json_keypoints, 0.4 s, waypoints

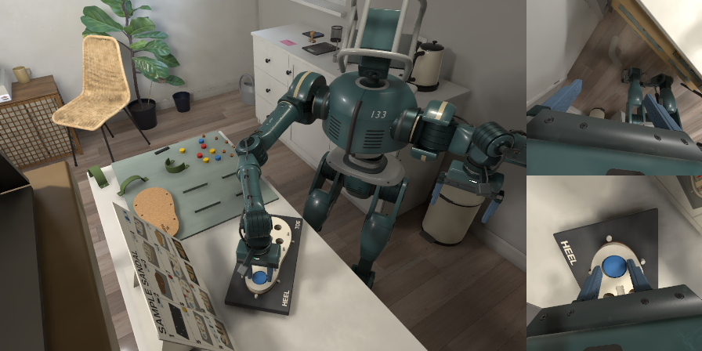R 593 -53 58, 0 0 -100, 39 -92 0, 45. L 258 343 252, 0 0 -100, 0 -100 0, 110. Base. Camera 1044 278 876, -64 -44 -63, -55 83 -2
{"right": {"points": [592.3, -53.8, 177.9, 580.0, -23.3, 58.0, 605.3, -83.3, 57.8]}, "left": {"points": [257.4, 342.7, 372.1, 258.0, 277.8, 252.0, 257.8, 407.8, 252.2]}, "base": [0.0, 0.0, 0.000]}

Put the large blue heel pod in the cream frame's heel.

{"right": {"points": [592.5, -53.9, 184.9, 579.4, -21.8, 65.0, 606.1, -85.2, 64.8]}, "left": {"points": [257.6, 342.6, 372.0, 258.1, 277.8, 251.9, 258.0, 407.8, 252.1]}, "base": [-0.1, -0.2, 0.000]}
